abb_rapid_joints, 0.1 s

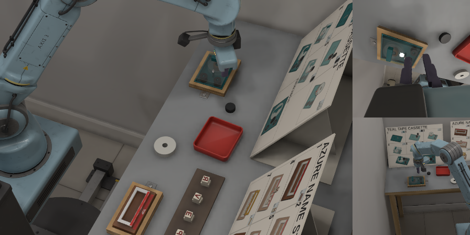R joints 47 33 -9 89 -14 69 -19, 393 -437 75, 1 -1 -100, -84 -54 0, 23. Torso joints 417. Camera -553 -801 1146, 55 29 -78, 41 -91 -6
MoveAbsJ [46.9,32.5,-8.7,88.6,-13.6,68.5,-18.6], vmax, fine, tool0;
g_MoveTo 22.6;
Set_torso [416.9];

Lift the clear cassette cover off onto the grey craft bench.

MoveAbsJ [41.0,33.7,-13.3,86.8,-10.8,70.1,-0.2], vmax, fine, tool0;
